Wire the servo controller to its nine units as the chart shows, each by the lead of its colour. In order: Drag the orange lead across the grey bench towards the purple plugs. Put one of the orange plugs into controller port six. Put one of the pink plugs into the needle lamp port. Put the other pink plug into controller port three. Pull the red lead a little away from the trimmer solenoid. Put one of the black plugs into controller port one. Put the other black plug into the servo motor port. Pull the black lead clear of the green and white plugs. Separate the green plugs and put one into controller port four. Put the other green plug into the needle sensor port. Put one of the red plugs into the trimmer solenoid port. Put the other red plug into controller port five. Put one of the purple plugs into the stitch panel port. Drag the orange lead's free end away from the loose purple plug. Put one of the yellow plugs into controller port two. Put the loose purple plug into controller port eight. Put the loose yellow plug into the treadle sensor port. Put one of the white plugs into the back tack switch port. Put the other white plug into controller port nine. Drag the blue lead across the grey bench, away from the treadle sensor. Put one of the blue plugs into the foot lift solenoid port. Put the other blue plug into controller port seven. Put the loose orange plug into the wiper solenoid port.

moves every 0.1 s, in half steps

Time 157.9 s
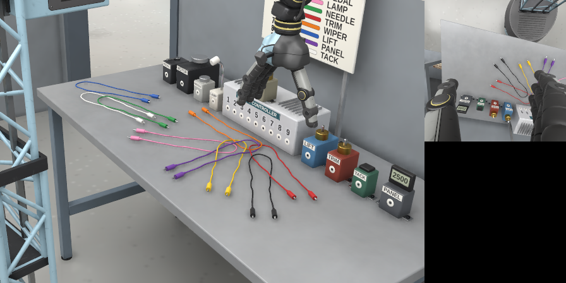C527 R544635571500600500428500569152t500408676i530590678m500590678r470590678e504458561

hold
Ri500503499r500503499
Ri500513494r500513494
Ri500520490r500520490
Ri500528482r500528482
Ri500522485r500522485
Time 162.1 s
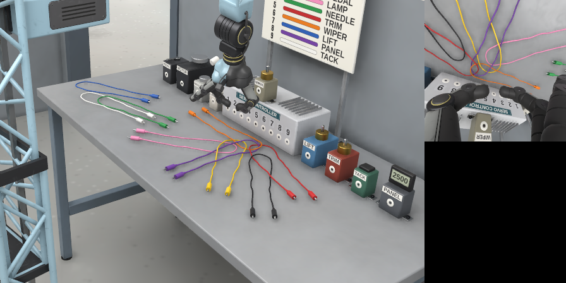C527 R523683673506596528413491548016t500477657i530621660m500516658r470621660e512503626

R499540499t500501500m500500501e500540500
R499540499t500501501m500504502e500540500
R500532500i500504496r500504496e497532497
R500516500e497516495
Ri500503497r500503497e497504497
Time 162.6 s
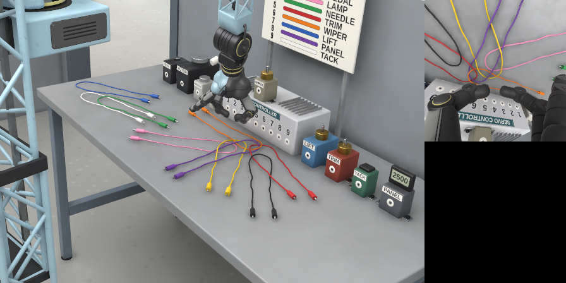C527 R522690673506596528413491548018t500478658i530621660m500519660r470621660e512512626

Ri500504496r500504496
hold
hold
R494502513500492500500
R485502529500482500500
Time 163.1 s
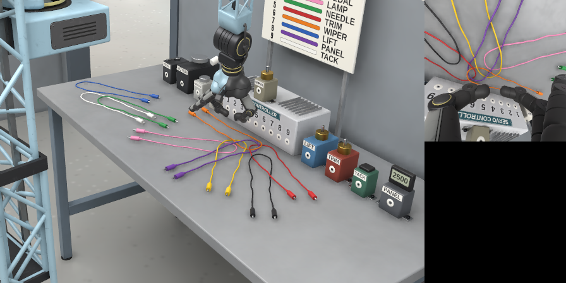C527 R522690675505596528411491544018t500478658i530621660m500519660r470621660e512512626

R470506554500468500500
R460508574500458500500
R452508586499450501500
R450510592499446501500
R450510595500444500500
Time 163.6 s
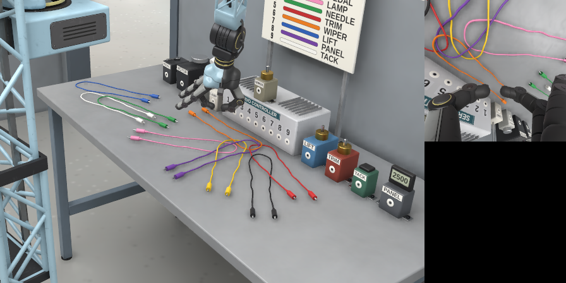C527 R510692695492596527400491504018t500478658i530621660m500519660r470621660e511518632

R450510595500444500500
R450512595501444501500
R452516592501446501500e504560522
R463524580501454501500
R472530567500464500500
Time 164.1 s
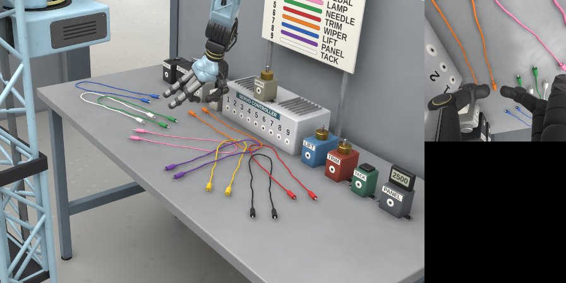C527 R499697718481596520410491458018t500478658i530621660m500519660r470621660e511533639

R485536540500480500500
R500530518
R504518504
hold
hold
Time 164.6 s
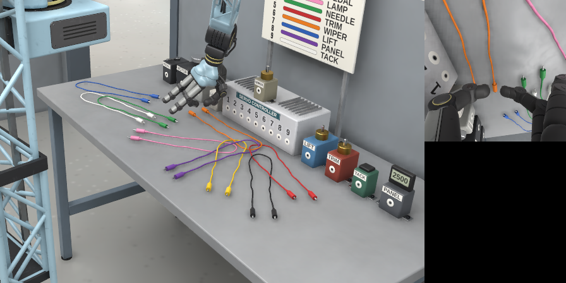C527 R498702722480596519412491453018t500478658i530621660m500519660r470621660e511542642

hold
R500508500500512500500t500501499i500503497m500498499r500503497
R499518501500528500500t500503499i500501499m500495498r500501499
R495528503501542499500t500501500i500503497m500499500r500503497
R496534504501550499500
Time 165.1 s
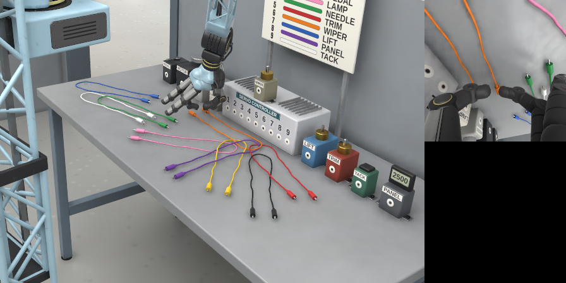C527 R497707723485596523404491474014t500479657i530620661m500517659r470620661e508541646

R497542503501542499500i500505496r500505496
R500546500501530499500
R500540500501516499500i500505496r500505496
R500526500i500502498r500502498
R499514499
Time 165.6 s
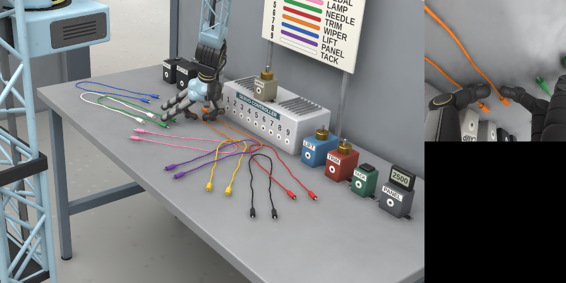C527 R498716723490596527401491493015t500480657i530624658m500518660r470624658e502545654

hold
Ri500502498r500502498
hold
Rt500501501i500502498m500499500r500502498
R499504499t500504501m500495500
hold
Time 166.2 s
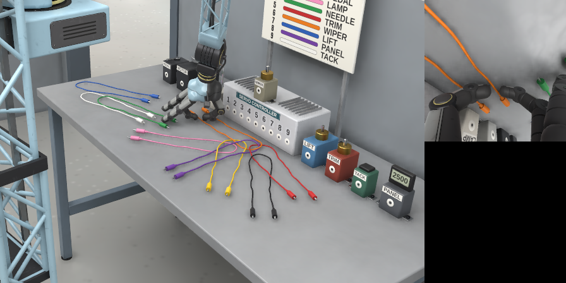C527 R498716723490596527401492493013t500481657i530622659m500517660r470622659e502545655

Rm500495500
Rt500503501m500495500
R499502499m500495500
R497500500t500503501m500495500
Rt500503501m500495500
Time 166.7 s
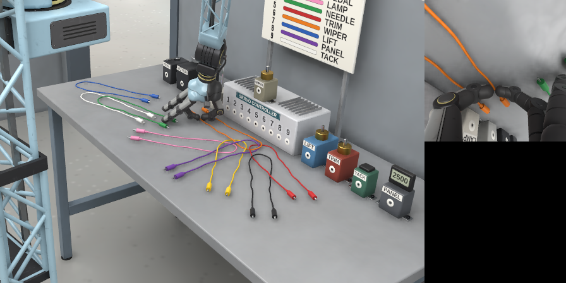C527 R498716723490596527401492493001t500485657i530622660m500510660r470622660e502545655

Rt500504501m500495500
Rt500504501m500495500
Rt500504500m500495499
Rt500500499m500497498
R499498499500498500500t500503498i500502498m500494496r500502498
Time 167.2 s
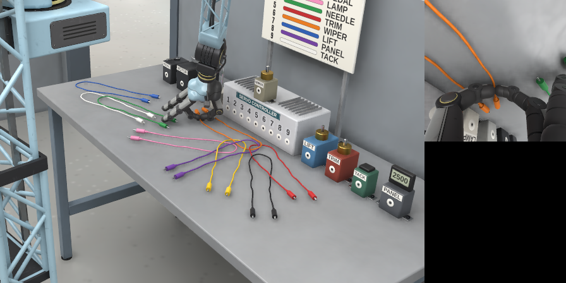C527 R498715723490596527401492492000t500488659i530622660m500508662r470622660e502545655

R499486499500496500500t500504497i500498502m500491495r500498502
R498472493500482500500t500505497i500493505m500491495r500493505
R495462485499460501500t500503498i500492506m500494496r500492506
R493460475499442501500i500495504
R493462469499432501500t500504498m500493496r500493505e547502432
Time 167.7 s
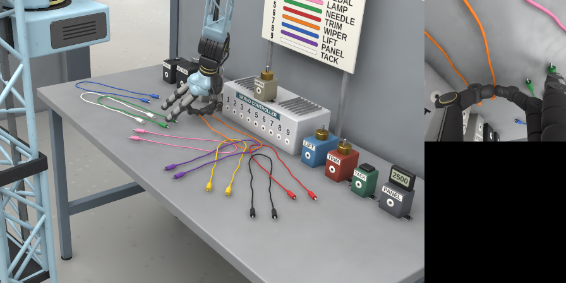C527 R496709720484596523406492467000t500487658i530610669m500507661r470614666e508542646

R485470460501432501500i500501499r500492505
R479476449500436503500i500499501m500492495r500492505
R475482438499446501500t500505497i500497502m500491495r500493504
R474488431499456501500i500495503m500490494r500493504
R472494426499462501500i500496502r500493504
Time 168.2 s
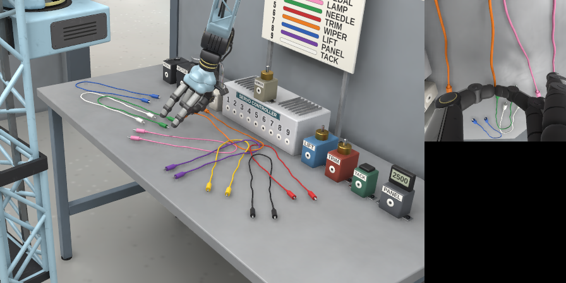C527 R491703706475596512435492424000t500487658i530609669m500507661r470604672e516541633

R475498423499466501500i500496502r500494503
R480500420500468500500i500495503
R483502420499468501500i500494503r500497501
R490504418499468501500i500494503r500497501e525506445
R496506418499468501500r500497501e528514439
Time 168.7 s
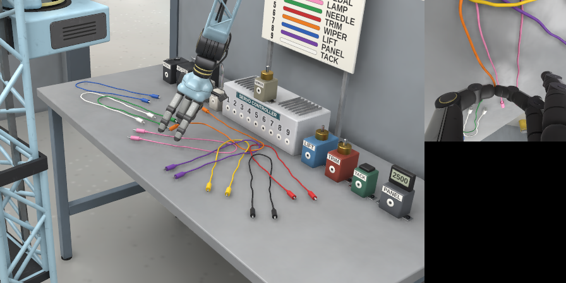C527 R485703685472596504461492408000t500487658i530601674m500507661r470597676e520539623

R500506416499470501500i500496502e526516438
R499508421499470501500i500496502e525516436
R500514422499470499500e519516449
R503522422499472499500i500497501
R501532433499478501500
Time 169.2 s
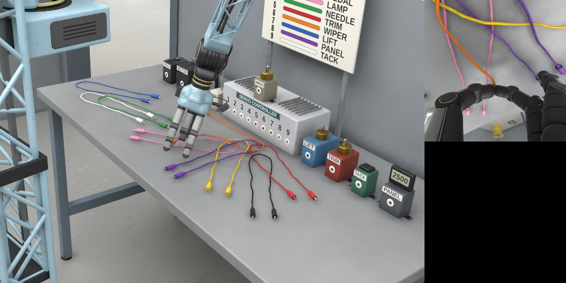C527 R486706664473596496488492401000t500487658i530596676m500507661r470595676e526542609

R498542455499488501500
R496542472499494499500
R496532486m500492495
R498518496500500500500t500504498
Rt500505497
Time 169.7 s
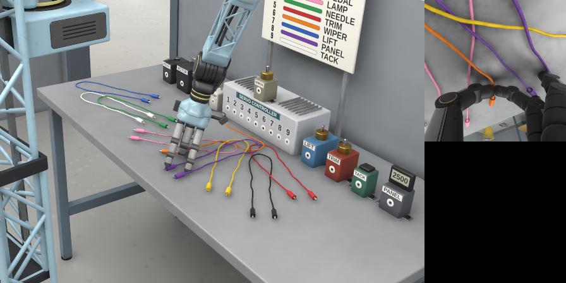C527 R485714657473596492494490401000t500487658i530597675m500507661r470595676e526547609

R500512494m500491494
hold
hold
hold
Ri500500501r500501500
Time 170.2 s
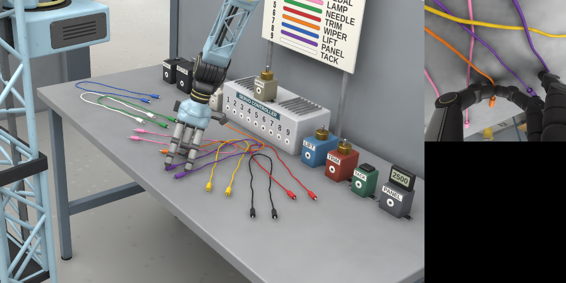C527 R485714657473596490494488401000t500487658i530596675m500507661r470595676e526548610

Rt500501498i500509496m500498496r500509496
Rt500496499i500515492m500506498r500516491
Rt500494500i500520487m500509499r500525484
Rt500493500i500521485m500510500r500522484
Rt500496501i500517486m500506501
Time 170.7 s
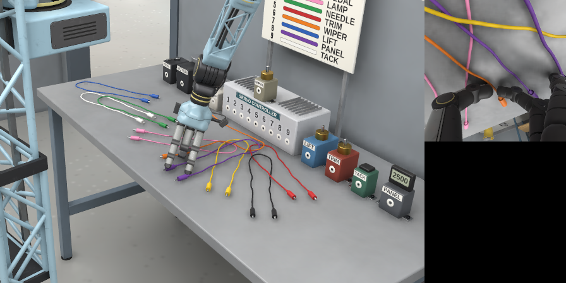C527 R485715657473596493494491401008t500483658i530616664m500514660r470619662e526549609

Ri500510492
Ri500502498r500502498
Ri500503497
Ri500502498
R501496501
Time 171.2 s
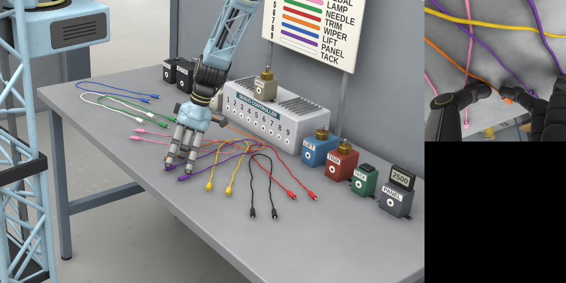C527 R485715657473596494494492401012t500481658i530623658m500517660r470625657e527548608

R502480504500504500500
R507464517500514500500
R513460539500536503500
R522466560502554504500
R526474572502566504500
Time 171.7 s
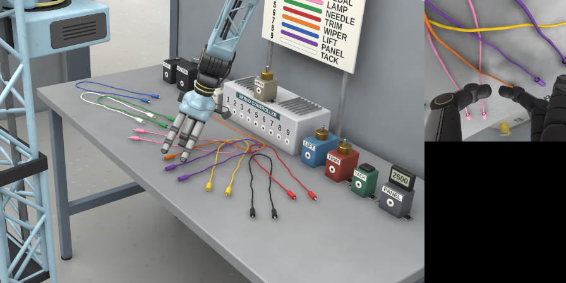C527 R488707664471596501471492405012t500481658i530623658m500517660r470625657e527543606

R528478576502570504500
R528480579504570504500
R531482579506570503500
R530484578506570503500
R528484579506570503500
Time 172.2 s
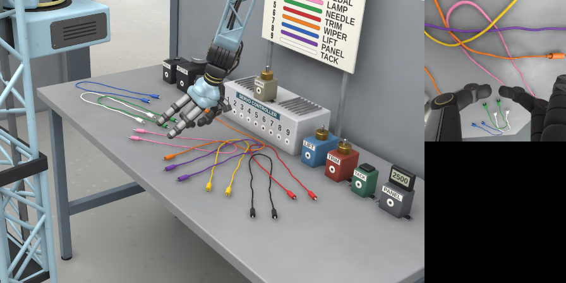C527 R495702685474594521420491441012t500481658i530623658m500517660r470625657e524538612

R528484579506570503500
R530484578506570500500
R527486578506572500500
R527486578507570498500
R527486575505568497500
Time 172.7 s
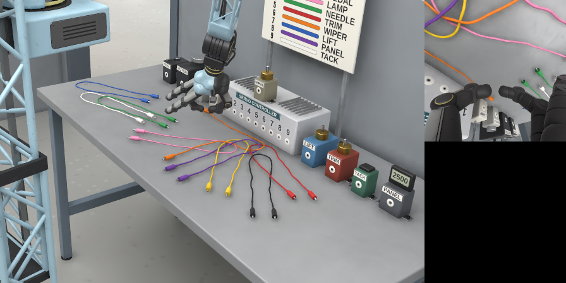C527 R503699706491593537400490501012t500481658i530623658m500517660r470625657e511528636

R526488572505564497500
R526488572504562496500
R524494570504562496500
R522500565504558496500
R519510557501550496500
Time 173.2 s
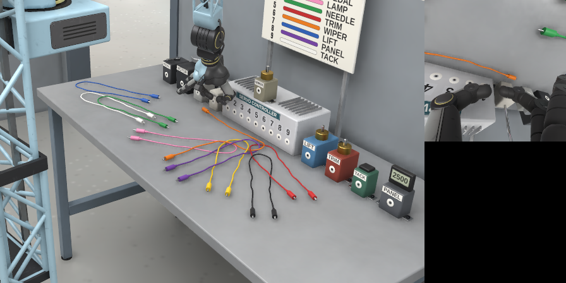C527 R510697724514591539417490555012t500481658i530623658m500517660r470625657e488524663

R515518540500534497500
R508526521500516497500e465528536
R504522504e488524516
R503510500500500497500e493510507
hold
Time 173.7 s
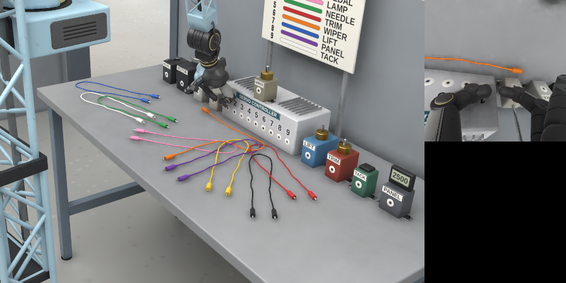C527 R513701730521591536427490567012t500481658i530623658m500517660r470625657e480529672

hold
R500516503
R503532508500502500500
R504550514497504500500
R505556515
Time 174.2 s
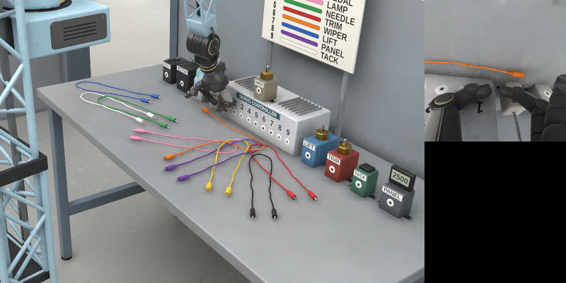C527 R514707731522591535427491568012t500481658i530623658m500517660r470625657e479535674

R502550510
R500536500
R492516490
R482506481
R473502470
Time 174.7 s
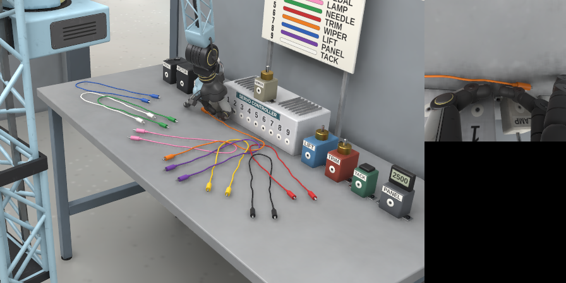C527 R512715731522591535428491569012t500481658i530623658m500517660r470625657e478542676

R465502464
R463502461
R461502460e496490502
R464502459
R465502461
